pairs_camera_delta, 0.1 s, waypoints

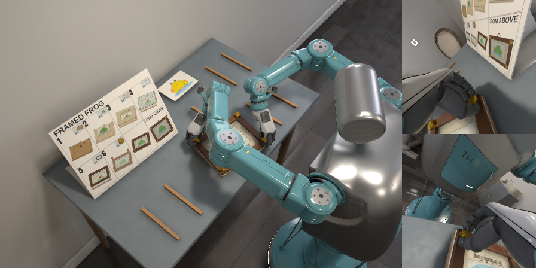R 250 17 1462, 1 60 80, 33 76 -57, 22, tips 15 28 124, 24 64 125, 6 66 126. L -18 21 1462, 1 60 80, 65 -61 45, 21, tips 15 -28 124, 24 -64 126, 6 -64 125. Base. Camera 1234, -1 -60 -80

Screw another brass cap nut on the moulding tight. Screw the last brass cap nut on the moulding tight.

R: position x=+0 y=+0 z=+0 rotation rx=+0.1 ry=+6.0 rz=+7.9 grip=-18 thumb thumb_x=+1 thumb_y=+13 thumb_z=-4 index index_x=-1 index_y=-6 index_z=-1 middle middle_x=+0 middle_y=-5 middle_z=-3 | L: position x=+0 y=+0 z=-1 rotation rx=+0.1 ry=+5.9 rz=+8.0 grip=-7 thumb thumb_x=+0 thumb_y=-7 thumb_z=-2 index index_x=-1 index_y=+4 index_z=-2 middle middle_x=+0 middle_y=+2 middle_z=-2 | base forward=+0 left=+0 turn_left=+0.0
